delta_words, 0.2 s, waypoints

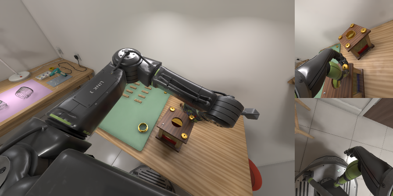R 267 979 -258, -37 77 52, 52 64 -57, 96, tips 15 -12 123, 21 106 124, 4 106 125, -13 107 122, -28 104 102. L 211 401 242, 0 100 0, -9 0 -100, 17, tips 15 -29 124, 24 -61 126, 6 -63 125, -10 -43 56, -22 -42 51. Base. Head 19 48. Camera 1423, 0 74 67, 100 0 0

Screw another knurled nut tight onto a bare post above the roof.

R right 0 tipaway 0i500500500r500500500 L right 2 near 2 tipaway 0 close 14t501485496i499507498m500509496r500500500l501500500 B500500501 E497499
